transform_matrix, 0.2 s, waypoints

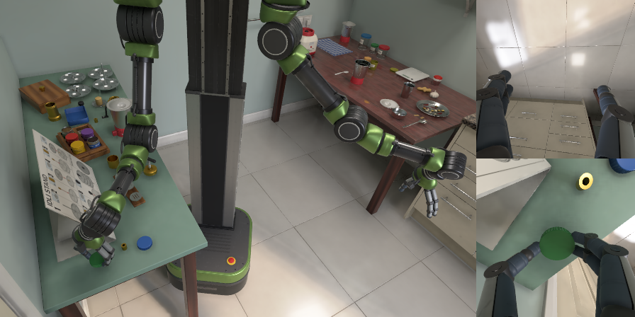R 561 -300 48, 0 0 -100, 13 99 0, 43, tips 0 -29 144, 12 31 146, -12 31 146. L 230 820 126, 6 13 -99, -89 -44 -11, 126, tips 0 75 145, 12 -74 147, -12 -74 147. Base. Camera 1104 145 1012, -75 -2 -66, -8 100 6
right matrix: -0.991 0.130 0.001 0.561 0.130 0.991 -0.003 -0.300 -0.002 -0.002 -1.000 0.048; gripper: 0.043; thumb: 0.000 -0.029 0.144; index: 0.012 0.031 0.146; middle: -0.012 0.031 0.146
left matrix: 0.445 -0.894 0.055 0.230 -0.890 -0.435 0.134 0.820 -0.096 -0.109 -0.989 0.126; gripper: 0.126; thumb: 0.000 0.075 0.145; index: 0.012 -0.074 0.147; middle: -0.012 -0.074 0.147
base: 0.000 0.000 0.000

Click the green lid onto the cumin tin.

right matrix: -0.999 -0.041 0.001 0.549 -0.041 0.999 -0.003 -0.284 0.000 -0.003 -1.000 0.114; gripper: 0.028; thumb: 0.000 -0.004 0.136; index: 0.012 0.009 0.140; middle: -0.012 0.007 0.140
left matrix: 0.445 -0.894 0.055 0.229 -0.890 -0.436 0.134 0.820 -0.096 -0.108 -0.989 0.126
